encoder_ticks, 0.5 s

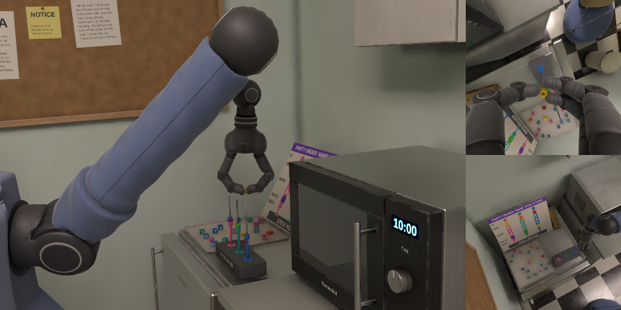R joints 24 138 -17 123 -73 46 29, 383 -616 232, 0 6 -100, 11 99 6, 5, tips 0 -16 158, 15 9 159, -15 14 160. Torso joints 481. Base. Camera -1040 -617 597, 98 2 -18, 1 -100 -5
2323,3613,1856,3447,1216,2567,2379,5,0,-16,158,15,9,159,-15,14,160,481,0,0,2048

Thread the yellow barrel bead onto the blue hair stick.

2324,3608,1852,3456,1218,2558,2387,3,0,-15,158,15,9,159,-15,12,159,481,0,0,2048
